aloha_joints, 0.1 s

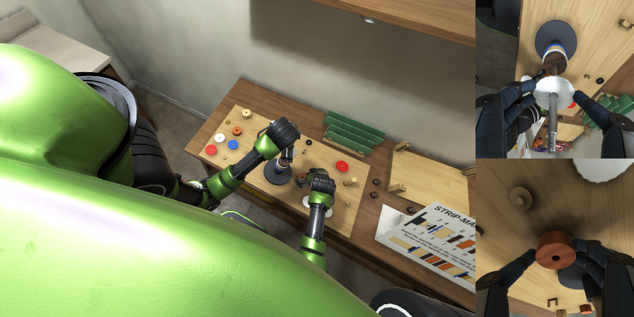R joints -11 -10 100 -14 -49 -132, 487 -125 47, 14 30 -95, -91 42 0, 47, tips 0 -32 145, 12 32 146, -12 31 147. L joints -30 2 126 -17 -88 -135, 466 5 265, 8 -29 -95, 97 25 0, 51, tips 0 34 145, 12 -33 146, -12 -34 147. Torso joints 738. Base. Camera 84 29 911, 35 20 -91, 50 -87 0
[-0.516, 0.034, 2.202, -0.292, -1.532, -2.354, 0.41, 0.000, 0.034, 0.145, 0.012, -0.033, 0.146, -0.012, -0.034, 0.147, -0.191, -0.171, 1.748, -0.236, -0.847, -2.303, 0.37, 0.000, -0.032, 0.145, 0.012, 0.032, 0.146, -0.012, 0.031, 0.147, 0.738, 0.000, 0.000, 0.000]

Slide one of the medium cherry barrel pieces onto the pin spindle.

[-0.500, -0.049, 2.117, -0.268, -1.349, -2.300, 0.29, 0.000, 0.026, 0.144, 0.012, -0.026, 0.145, -0.012, -0.027, 0.146, -0.214, -0.172, 1.919, -0.227, -1.015, -2.333, 0.26, 0.000, -0.024, 0.144, 0.012, 0.024, 0.145, -0.012, 0.024, 0.145, 0.738, 0.000, 0.000, 0.000]
